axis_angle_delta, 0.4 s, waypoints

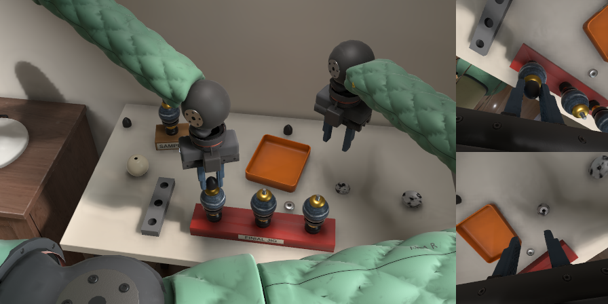R 731 -431 153, 0 0 -100, -41 -91 0, 39. L 540 -196 154, 0 0 -100, 46 -89 0, 24. Base. Camera -78 -430 913, 67 21 -71, 28 -96 -2

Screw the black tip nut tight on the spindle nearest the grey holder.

right position: 0.0 0.0 0.0
left position: 0.0 0.0 0.0; rotation: 0.00 0.00 -1.00 51.4; gripper: 1.4
